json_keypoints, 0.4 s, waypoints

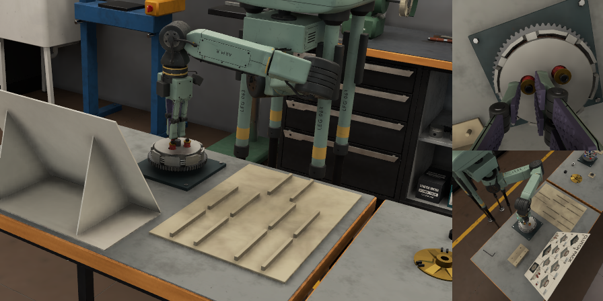R 613 -74 98, 0 0 -100, 31 95 0, 16. Base. Camera 1826 770 655, -80 -45 -38, -51 86 5
{"arm": {"points": [613.3, -74.7, 217.7, 607.6, -91.4, 97.6, 618.9, -57.3, 97.7]}, "base": [0.0, 0.0, 0.000]}

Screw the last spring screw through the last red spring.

{"arm": {"points": [614.4, -73.8, 221.2, 625.3, -87.8, 101.2, 603.6, -59.1, 101.3]}, "base": [-0.3, 0.3, 0.000]}
